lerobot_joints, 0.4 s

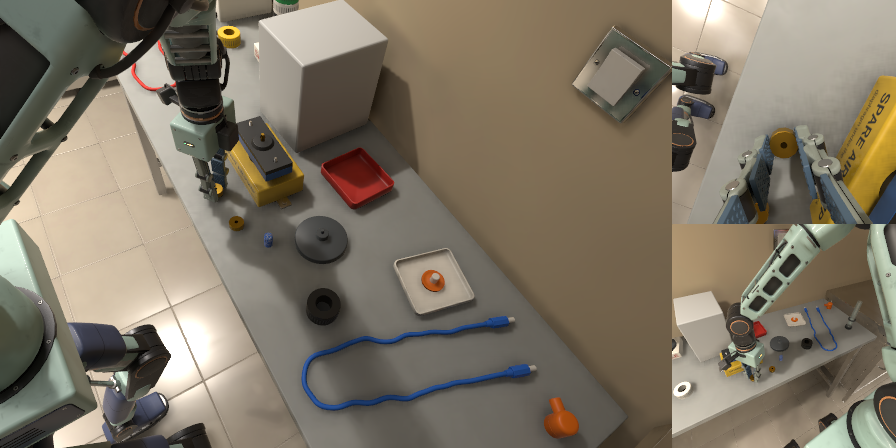R joints 14 40 50 122 -50 41 -56, 388 186 30, 0 0 -100, 81 58 0, 25. Torso joints 375. Base. Camera 219 -313 675, 41 40 -82, 82 -56 14
{"j1.pos": 14.1, "j2.pos": 40.2, "j3.pos": 50.3, "j4.pos": 122.3, "j5.pos": -49.8, "j6.pos": 40.8, "j7.pos": -55.5, "grip.pos": 18, "t1.pos": 374.8, "forward.pos": 0.0, "left.pos": 0.0, "turn_left.pos": 0.0}

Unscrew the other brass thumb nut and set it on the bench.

{"j1.pos": 13.8, "j2.pos": 40.5, "j3.pos": 49.7, "j4.pos": 122.4, "j5.pos": -50.4, "j6.pos": 40.3, "j7.pos": -55.2, "grip.pos": 31, "t1.pos": 374.7, "forward.pos": 0.0, "left.pos": -0.2, "turn_left.pos": 0.0}
